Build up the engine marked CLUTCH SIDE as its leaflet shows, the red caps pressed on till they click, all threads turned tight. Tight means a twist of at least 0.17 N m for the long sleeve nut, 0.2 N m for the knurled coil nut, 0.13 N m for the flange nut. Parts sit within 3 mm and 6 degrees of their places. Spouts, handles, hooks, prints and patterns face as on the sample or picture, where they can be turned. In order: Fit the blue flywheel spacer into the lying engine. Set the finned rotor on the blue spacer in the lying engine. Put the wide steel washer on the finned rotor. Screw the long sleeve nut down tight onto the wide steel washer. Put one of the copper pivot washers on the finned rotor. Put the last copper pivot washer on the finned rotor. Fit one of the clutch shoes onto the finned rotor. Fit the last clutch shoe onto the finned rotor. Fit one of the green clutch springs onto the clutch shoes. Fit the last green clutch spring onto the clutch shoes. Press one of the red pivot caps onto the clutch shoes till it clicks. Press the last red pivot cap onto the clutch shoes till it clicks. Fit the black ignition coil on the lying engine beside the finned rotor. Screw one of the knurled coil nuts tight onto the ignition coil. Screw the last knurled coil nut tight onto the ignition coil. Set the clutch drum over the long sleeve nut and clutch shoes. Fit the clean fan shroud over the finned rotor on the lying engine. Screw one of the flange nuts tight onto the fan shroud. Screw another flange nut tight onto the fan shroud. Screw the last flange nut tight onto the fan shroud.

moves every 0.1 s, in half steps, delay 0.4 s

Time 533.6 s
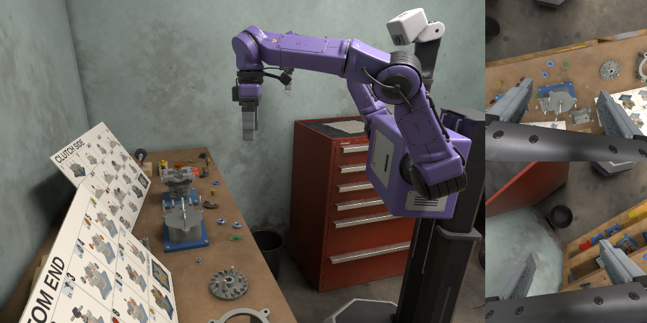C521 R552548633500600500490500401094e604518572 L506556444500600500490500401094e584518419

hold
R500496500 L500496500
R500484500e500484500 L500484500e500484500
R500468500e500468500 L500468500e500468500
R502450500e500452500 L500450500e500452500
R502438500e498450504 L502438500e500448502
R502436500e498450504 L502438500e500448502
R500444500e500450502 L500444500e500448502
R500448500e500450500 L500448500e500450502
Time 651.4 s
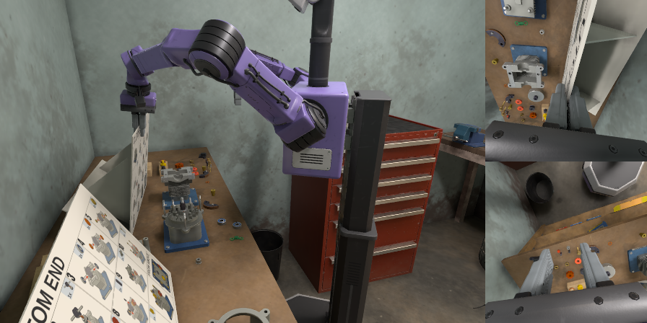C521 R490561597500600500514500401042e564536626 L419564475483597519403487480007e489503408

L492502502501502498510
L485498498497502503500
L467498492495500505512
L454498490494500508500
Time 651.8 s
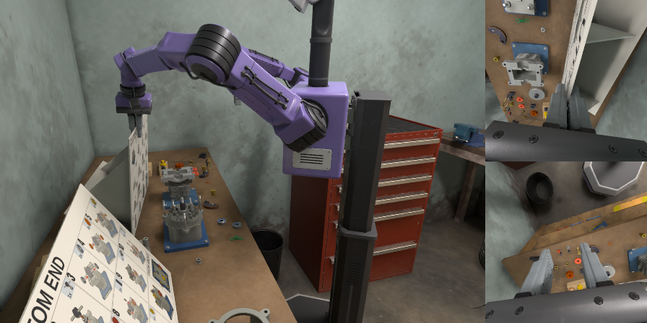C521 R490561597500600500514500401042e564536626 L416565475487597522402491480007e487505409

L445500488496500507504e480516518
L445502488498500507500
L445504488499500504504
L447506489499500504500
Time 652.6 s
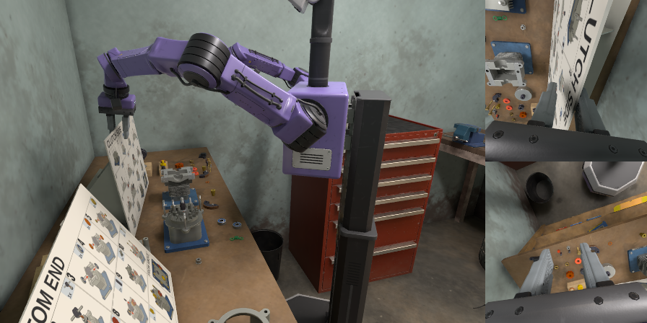C521 R490561597500600500514500401042e564536626 L401565473482597519403486481029e481510415

L449514489500498506505
L450516491500498506500
L452516490
L459516492499500504500
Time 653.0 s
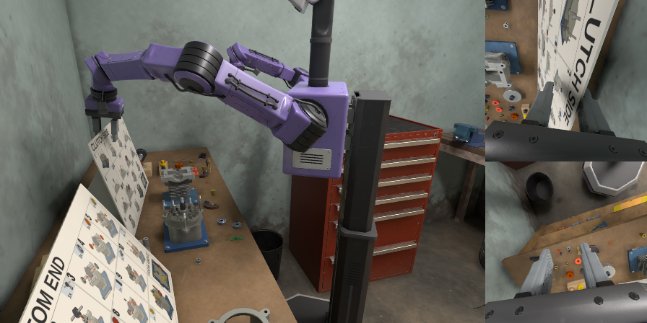C521 R490561597500600500514500401042e564536626 L392567471479596519403483481038e477513420

L467514494499500504505
L474512495
L478512496499500502503
L478512496499500502500
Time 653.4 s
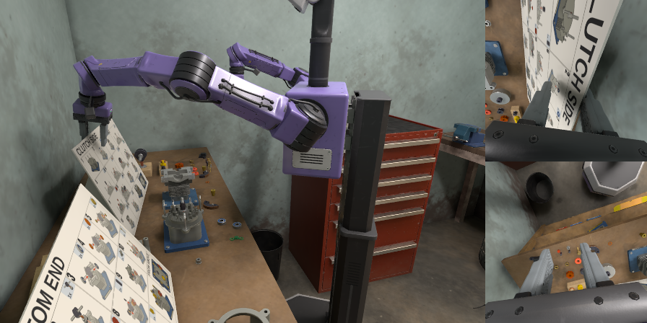C521 R490561597500600500514500401042e564536626 L384569469477595519404481481043e474517424

L478512496499500502503
L476512496499500502500
L476512496499500502500
L478512496499500504500
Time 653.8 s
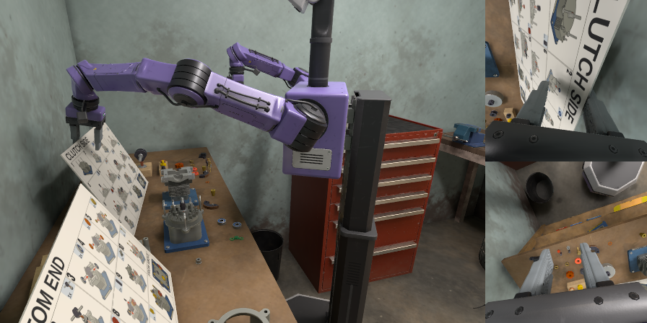C521 R490561597500600500514500401042e564536626 L378572468475595518404478481052e471522429

L481512497499500504503
L486508495
L491504498
hold
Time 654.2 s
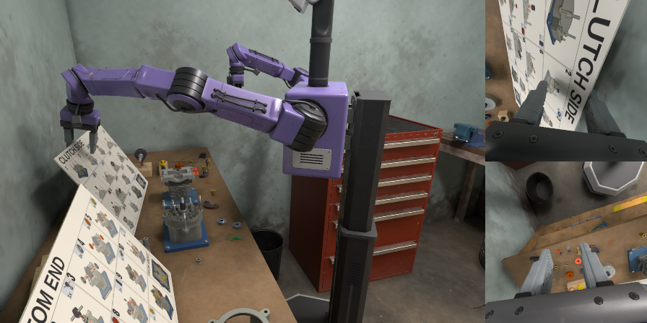C521 R490561597500600500514500401042e564536626 L374574467474595517405477481054e469527433

hold
hold
L507482496
L512462493
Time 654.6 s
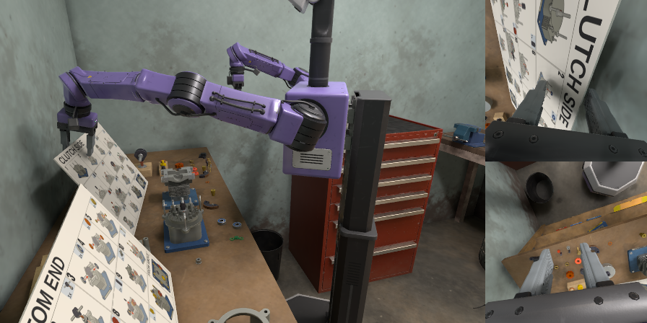C521 R490561597500600500514500401042e564536626 L372576467472595517405476481057e468529435

L515444488
L522436488
L531440485498498494500
L542448480495496489500
L562466475489494480500
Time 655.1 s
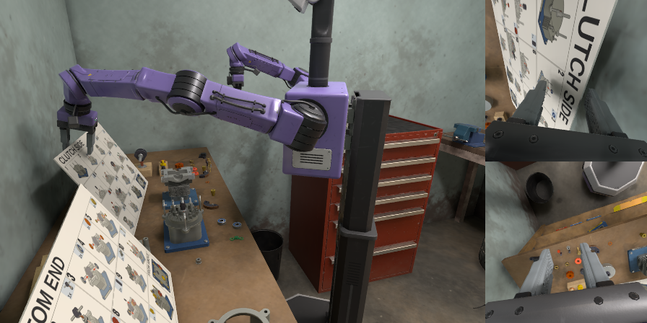C521 R490561598500600500514500401042e564536626 L373573466472595517405475481057e469527434

L579478469485492473500e523466469
L590488466482488470500e522468467
L592490465483488467500
L579494471484488471500
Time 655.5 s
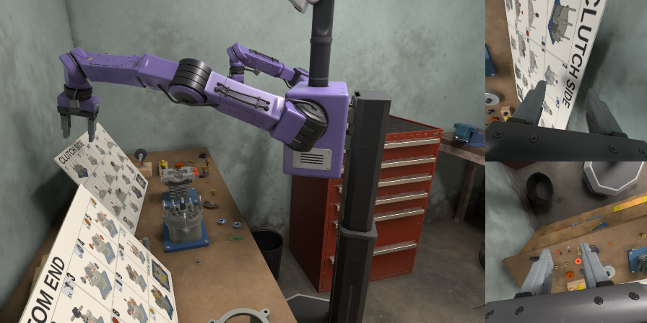C521 R490561598500600500514500401042e564536626 L379562463475596515404479480057e472518429

L561494480489490476500
L534498489492494486500
hold
hold
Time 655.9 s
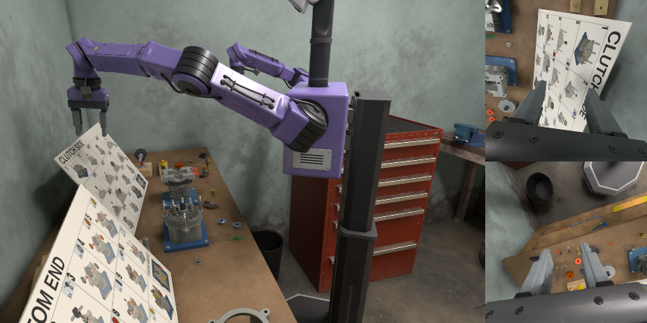C521 R490561597500600500514500401042e563536626 L394559458492600504403493475057e476513424

hold
L501500498
L502500499e503494503
Le507486511
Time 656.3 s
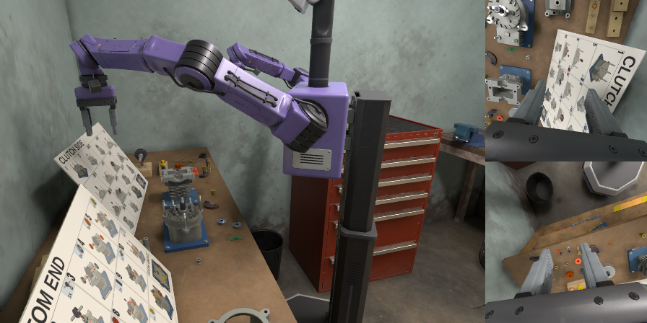C521 R490561598500600500514500401042e563536626 L400558456500600500404500472057e477512423

Le509480518
hold
Le505488511
hold
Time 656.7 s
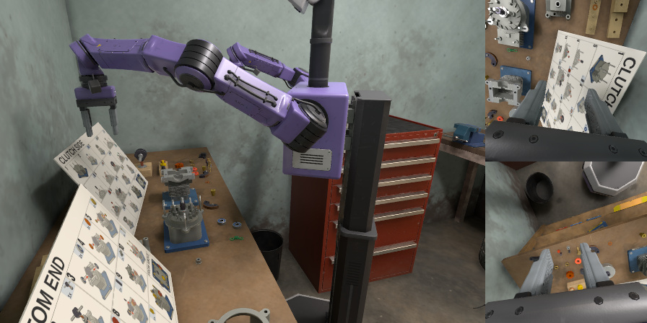C521 R490561597500600500514500401042e563536626 L400559456500600500404500472057e478511424

hold
hold
L498506478
L496512453
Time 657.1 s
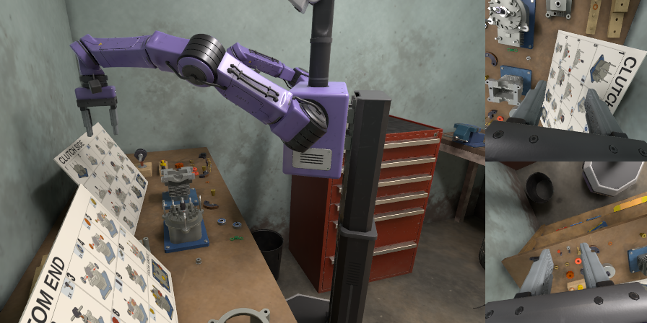C521 R490561598500600500514500401042e564536626 L400559456500600500404500472057e479508426

L493524419
L491532397502500499472
L489542381
L489548381
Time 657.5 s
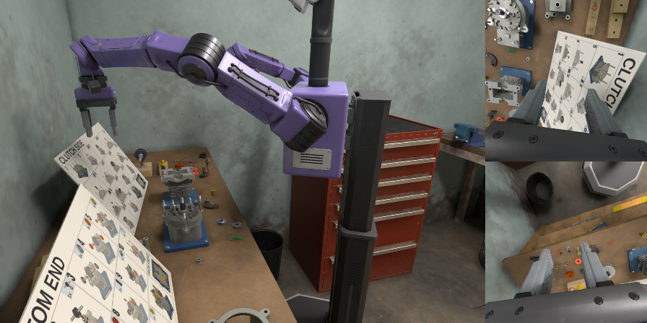C521 R490561598500600500514500401042e564536626 L400560453500600499404500472057e479508424

L491566389
L493582403
L493598413
L493606421
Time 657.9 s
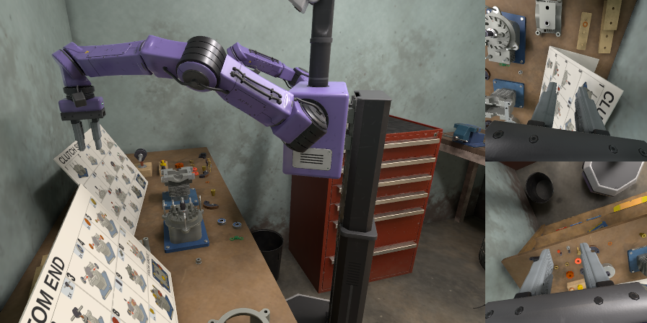C521 R490561597500600500514500401042e564536626 L398566433500600501404500472029e480511414

L495614433e491552465
L496620447
L497624466
L497628480
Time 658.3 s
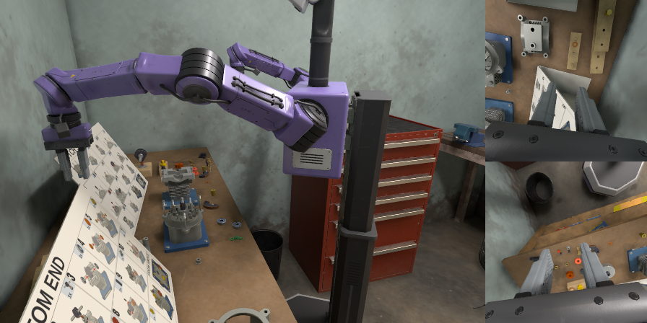C521 R490561597500600500514500401042e564536626 L397582417500600501404501472029e479518407

L499630488
L498626494
L499608496501502502500
L499584498
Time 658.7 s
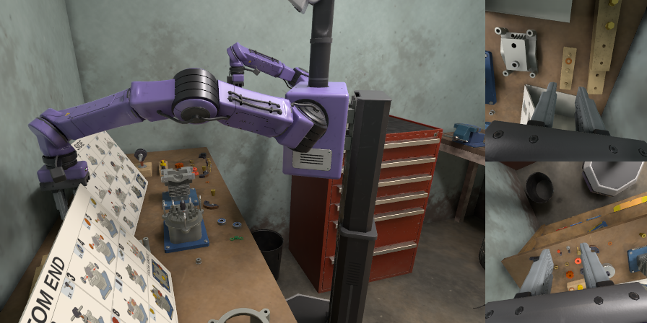C521 R490561597500600500514500401042e564536626 L396604410501600500404501472029e477528403

L500550500
hold
hold
hold
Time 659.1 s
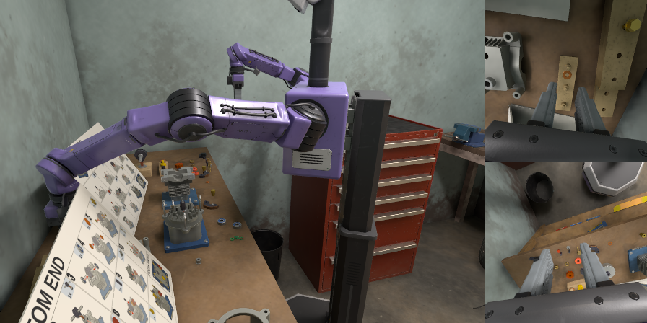C521 R490561597500600500514500401042e564536626 L396624409500600501404501473029e473537405

hold
L501512498
L501526498500502500500
L501538496499504498500
